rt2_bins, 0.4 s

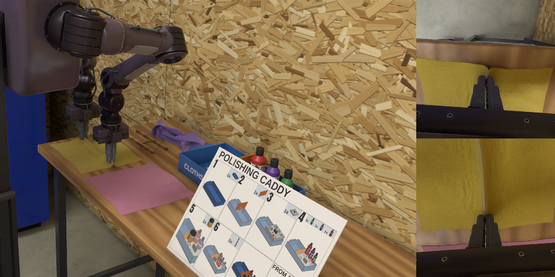R 334 43 23, 0 0 -100, 99 -10 0, 2. L 355 253 25, 0 0 -100, 99 -11 0, 2. Base. Camera -624 -1384 846, 65 65 -39, 73 -68 8

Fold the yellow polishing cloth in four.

0 134 127 157 128 128 128 255 134 128 157 128 130 128 255 128 128 128
